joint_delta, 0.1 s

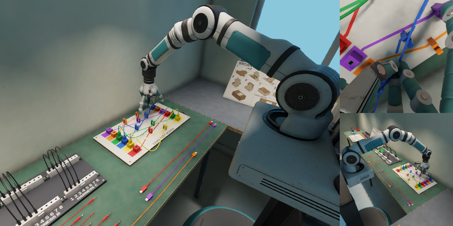R joints 16 64 65 0 50 -5, 709 -187 842, 0 0 -100, 98 -19 0, 0, tips 0 -6 148, 89 -29 145, 6 4 150, -6 3 150, -89 -29 145. Torso joints 735. Base. Camera 162 532 1367, 41 -74 -54, -85 -52 7

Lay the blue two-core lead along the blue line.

R500502487500512519508t500517489i500500501m488486491r513487490l499500500
